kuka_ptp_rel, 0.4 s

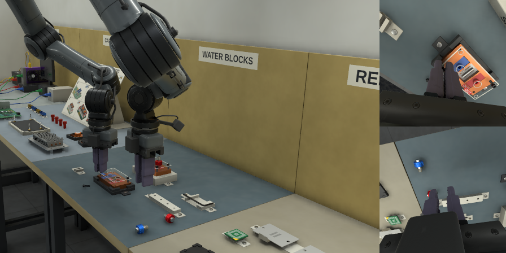R joints 8 48 -50 112 -72 -52 -54, 246 -235 112, -1 0 -100, 0 100 0, 18. L joints 30 21 -82 87 -63 -53 -8, 270 58 48, 1 1 -100, 55 -84 0, 7. Torso joints 646. Base. Camera -278 -1084 505, 59 76 -25, 79 -61 3

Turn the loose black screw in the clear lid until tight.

L: PTP_REL {A1 10.50, A2 -1.53, A3 -14.89, A4 0.69, A5 3.37, A6 8.01, A7 -40.97}
L: GRIP(0.0)
